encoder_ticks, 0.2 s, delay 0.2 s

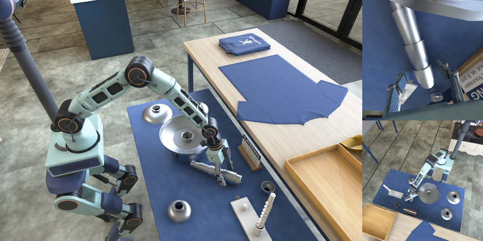R joints 11 53 -11 87 -1 22 -153, 629 -241 40, 25 -23 -94, 68 73 0, 84. Torso joints 302. Base. Camera 305 -819 991, 16 71 -68, 97 -25 -4
2176,2652,1927,3040,2041,2304,310,84,302,0,0,2048

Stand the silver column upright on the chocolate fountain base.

2175,2651,1928,3046,2040,2297,310,44,302,0,0,2048
